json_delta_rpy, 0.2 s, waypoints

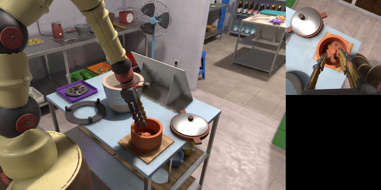R 509 -49 945, 16 -30 -94, -88 -47 0, 46. Base. Camera -97 -590 1569, 64 57 -52, 67 -74 1

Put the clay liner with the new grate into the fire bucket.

{"arm": {"position": {"x": 5.8, "y": -10.1, "z": -46.7}, "rotation": {"roll": 0.1, "pitch": -0.3, "yaw": 0.4}}, "base": {"forward": -0.1, "left": 0.0, "turn_left": 0.0}}
